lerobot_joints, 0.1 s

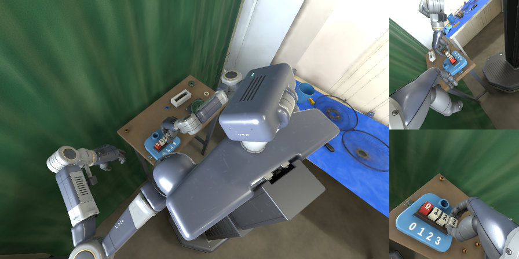R joints 6 75 -99 110 34 -85 90, 377 79 78, 2 2 -100, 95 32 2, 16, tips 15 31 124, 24 62 126, 7 61 125, -10 43 56, -22 42 51. L joints 96 76 -83 99 114 -91 -76, 329 362 136, 0 0 -100, -17 99 0, 40, tips 15 -20 124, 23 -74 125, 6 -75 126, -10 -40 66, -21 -39 60. Torso joints 598. Base. Camera -63 297 956, 39 -34 -86, -53 -84 9
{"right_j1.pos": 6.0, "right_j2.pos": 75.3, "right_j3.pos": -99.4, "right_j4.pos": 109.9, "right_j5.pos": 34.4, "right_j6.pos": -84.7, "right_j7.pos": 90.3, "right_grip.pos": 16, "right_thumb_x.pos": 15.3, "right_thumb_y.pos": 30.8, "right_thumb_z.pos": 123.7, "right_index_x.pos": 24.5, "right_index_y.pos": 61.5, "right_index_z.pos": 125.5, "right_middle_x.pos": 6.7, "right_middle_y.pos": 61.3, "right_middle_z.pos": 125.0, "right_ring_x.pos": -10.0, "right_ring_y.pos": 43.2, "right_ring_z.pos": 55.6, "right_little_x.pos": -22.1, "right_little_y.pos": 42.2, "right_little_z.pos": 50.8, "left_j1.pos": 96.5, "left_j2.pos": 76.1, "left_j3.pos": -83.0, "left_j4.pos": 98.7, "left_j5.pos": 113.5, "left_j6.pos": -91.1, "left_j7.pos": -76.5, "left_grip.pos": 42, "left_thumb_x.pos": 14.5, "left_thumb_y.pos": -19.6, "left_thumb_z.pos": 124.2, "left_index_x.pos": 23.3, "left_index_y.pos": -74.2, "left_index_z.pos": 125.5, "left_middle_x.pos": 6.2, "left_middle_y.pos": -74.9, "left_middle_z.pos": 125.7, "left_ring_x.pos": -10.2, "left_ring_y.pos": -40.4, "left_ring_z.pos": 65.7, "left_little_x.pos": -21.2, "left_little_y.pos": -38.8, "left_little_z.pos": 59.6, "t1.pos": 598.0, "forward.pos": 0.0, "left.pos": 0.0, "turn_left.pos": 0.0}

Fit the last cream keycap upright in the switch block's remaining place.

{"right_j1.pos": 6.0, "right_j2.pos": 73.8, "right_j3.pos": -101.0, "right_j4.pos": 108.7, "right_j5.pos": 32.6, "right_j6.pos": -83.5, "right_j7.pos": 90.7, "right_grip.pos": 1, "right_thumb_x.pos": 17.3, "right_thumb_y.pos": 50.1, "right_thumb_z.pos": 117.0, "right_index_x.pos": 22.6, "right_index_y.pos": 51.1, "right_index_z.pos": 122.2, "right_middle_x.pos": 5.9, "right_middle_y.pos": 51.4, "right_middle_z.pos": 120.9, "right_ring_x.pos": -10.2, "right_ring_y.pos": 43.5, "right_ring_z.pos": 55.5, "right_little_x.pos": -21.7, "right_little_y.pos": 42.1, "right_little_z.pos": 50.7, "left_j1.pos": 96.3, "left_j2.pos": 76.1, "left_j3.pos": -83.0, "left_j4.pos": 98.6, "left_j5.pos": 113.5, "left_j6.pos": -91.1, "left_j7.pos": -76.5, "left_grip.pos": 41, "left_thumb_x.pos": 14.6, "left_thumb_y.pos": -19.7, "left_thumb_z.pos": 124.2, "left_index_x.pos": 23.3, "left_index_y.pos": -74.3, "left_index_z.pos": 125.5, "left_middle_x.pos": 6.1, "left_middle_y.pos": -74.8, "left_middle_z.pos": 125.7, "left_ring_x.pos": -10.3, "left_ring_y.pos": -40.4, "left_ring_z.pos": 65.6, "left_little_x.pos": -21.5, "left_little_y.pos": -38.6, "left_little_z.pos": 59.7, "t1.pos": 597.8, "forward.pos": -0.1, "left.pos": -0.1, "turn_left.pos": 0.0}
